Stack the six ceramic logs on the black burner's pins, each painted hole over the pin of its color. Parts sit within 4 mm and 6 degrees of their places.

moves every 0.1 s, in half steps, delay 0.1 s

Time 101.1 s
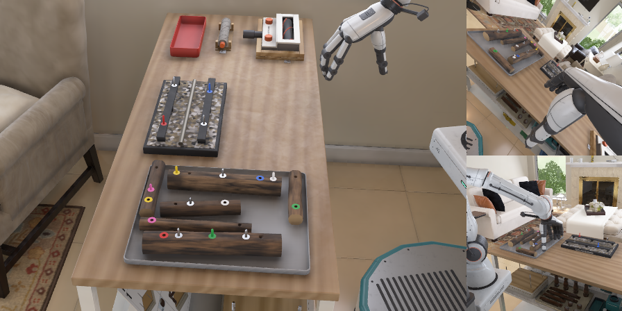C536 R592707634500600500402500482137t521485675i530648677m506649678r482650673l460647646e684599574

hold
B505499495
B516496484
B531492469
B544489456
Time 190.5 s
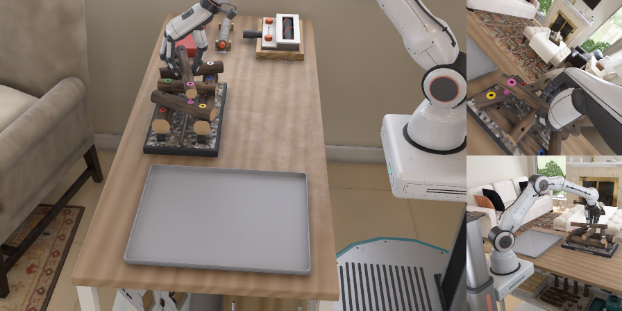C536 R469718655500600500402500478027t523542676i530590678m506590678r482589672l461587655e587625620

R504506500
R505506498501502503500
R503506499
R503508499
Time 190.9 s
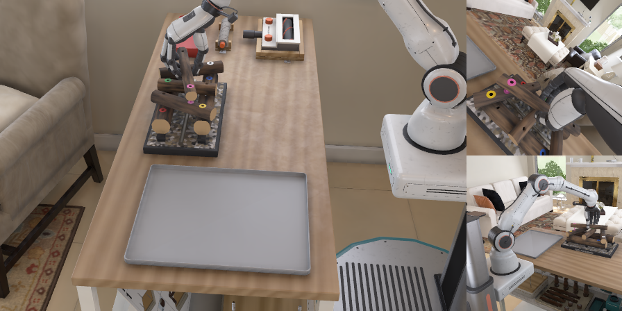C536 R469720655498600501402498479027t523542676i530590678m506590678r482589672l461587655e587624619

R503508499
R503506499t499536487r501495498
R501506498502500501500
R501506498
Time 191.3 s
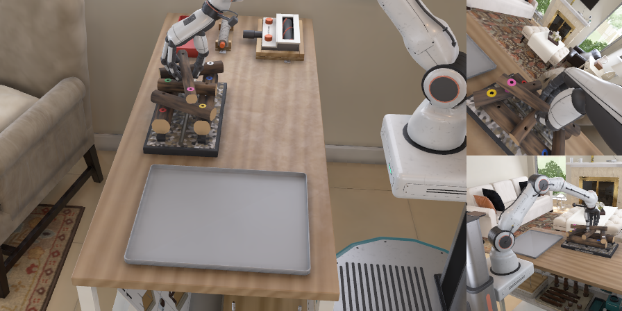C536 R469722655498600501402498479027t522542676i530590678m506590678r482589672l461587655e587625620

R503506499
R503506499
R503508499
R503508499
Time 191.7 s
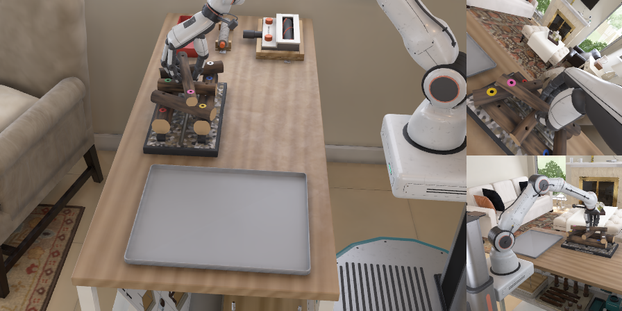C536 R469724655498600501402498479027t522542676i530590678m506590678r482589672l461587655e586625620

R502504501
R502500501
R503498499
hold
hold
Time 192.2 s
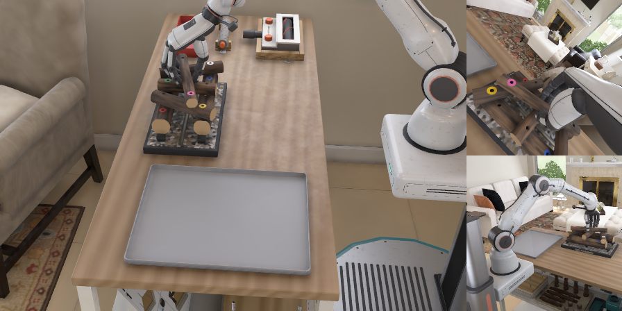C536 R469726655498600501402498479027t522542676i531590678m506590678r482589672l461587655e586625620

Rt499529490i499483494m500492497r501496499
Rt499511497i500493498m500497499r500498500
Rt500499500i500501500m500501500r500501500
Rt500499500i500501500m500501500r500501500l500502500
Rt500499500i500502500m500502500r500502500l500503500
Rt500499500i500502500m500502500r500503500l500503500
Rt500496500i500506500m500505500r500506500l500506500
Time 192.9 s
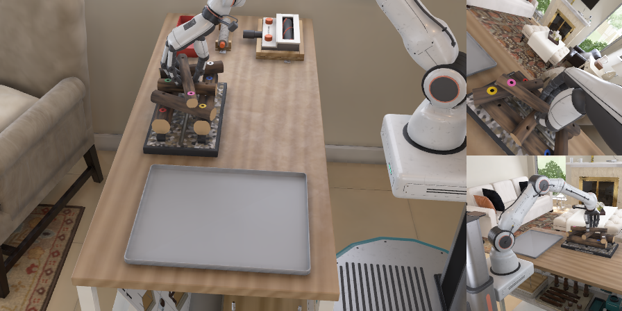C536 R469726655498600501402498479032t522539676i531592678m506592678r482591673l461589655e586625620

Rt499492500i500508500m500507500r500509500l500513500
R500486500t499495500i499506500l500512500
R500468500
R503446499
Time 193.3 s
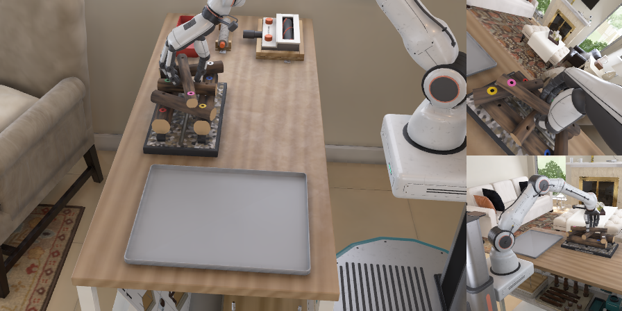C536 R469725655498600501402498479046t522532676i530600678m506599678r482600673l461601655e586625620

R508428497
R525418493
R547418485
R568438476
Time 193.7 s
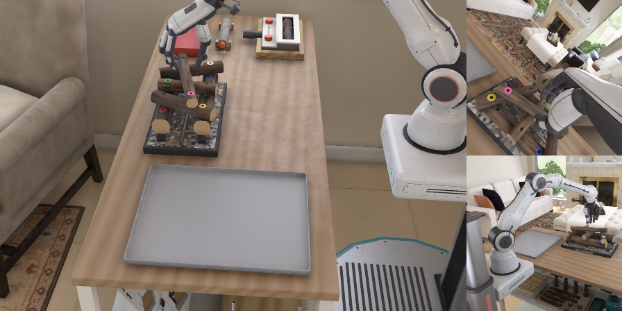C536 R471711655498600502402498479047t521533676i530600678m506600678r482601673l461603655e591620617

R581460471
R576480473
R561490478
R541496485
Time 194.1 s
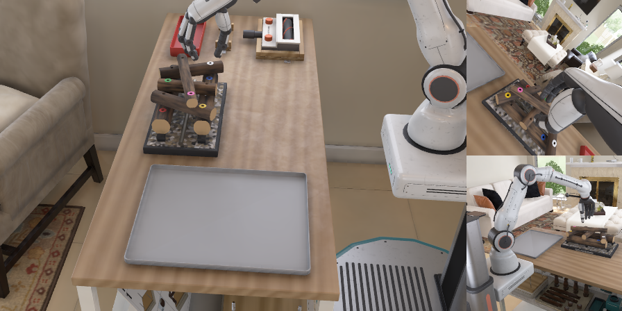C536 R486701649497600502402497480047t521533676i530600678m506600678r482601673l461603655e605609610

R524498490
R512498496
R507498499
hold
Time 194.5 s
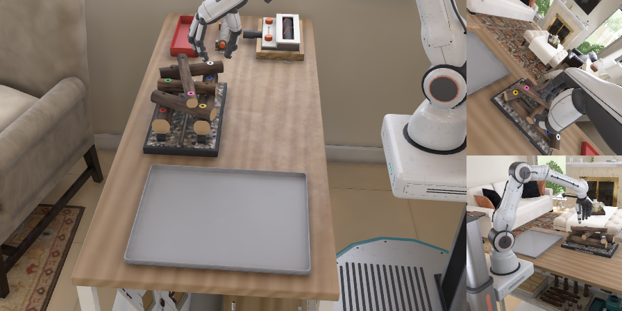C536 R492701647498600502402498480047t521533676i530600678m506600678r482601673l461603655e610607608

hold
R503498499
hold
hold
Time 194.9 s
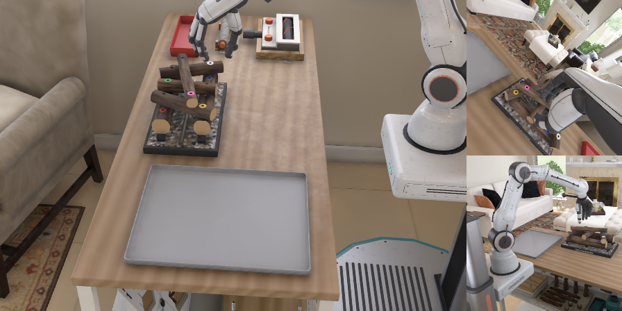C536 R492701647498600502402498479047t521533676i530600678m506600678r482601673l461603655e610607608

hold
hold
hold
hold
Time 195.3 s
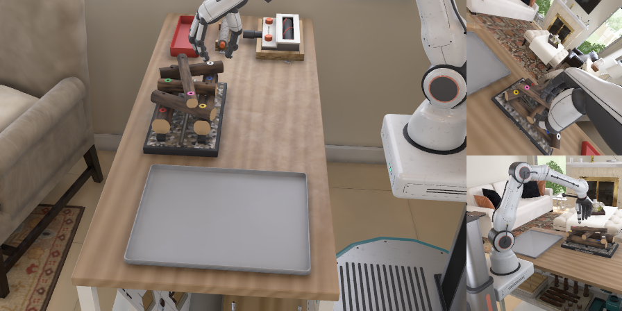C536 R492701647498600501402498479047t521533676i530600678m506600678r482601673l461603655e610607608

done
